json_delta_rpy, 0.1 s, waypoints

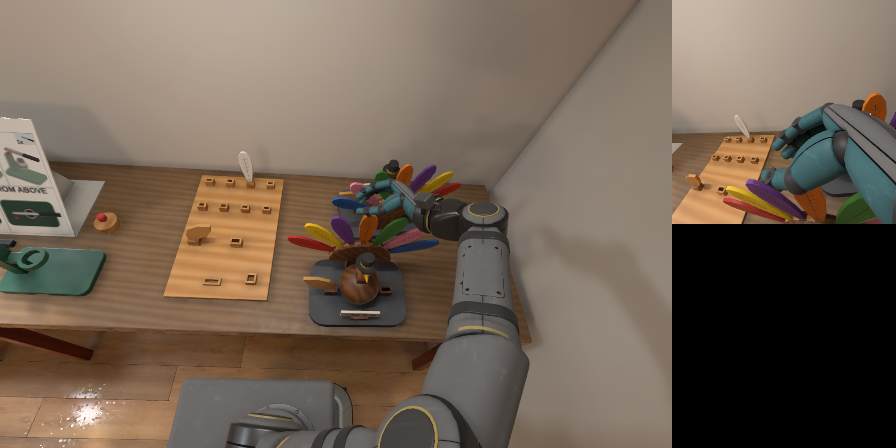R 455 -136 295, -1 87 -50, 99 -8 -14, 22, tips 12 22 105, 18 56 106, 4 56 105. Base. Camera 108 -62 770, 53 -5 -85, 1 -100 6

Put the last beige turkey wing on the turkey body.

{"arm": {"position": {"x": 0.8, "y": 94.0, "z": 1.0}, "rotation": {"roll": 0.1, "pitch": 0.2, "yaw": 0.0}, "grip": 0.26, "thumb": {"thumb_x": -0.9, "thumb_y": -0.5, "thumb_z": 0.0}, "index": {"index_x": 0.0, "index_y": -0.3, "index_z": 0.3}, "middle": {"middle_x": 0.0, "middle_y": -0.8, "middle_z": 0.2}}, "base": {"forward": -0.4, "left": -1.0, "turn_left": 0.0}}
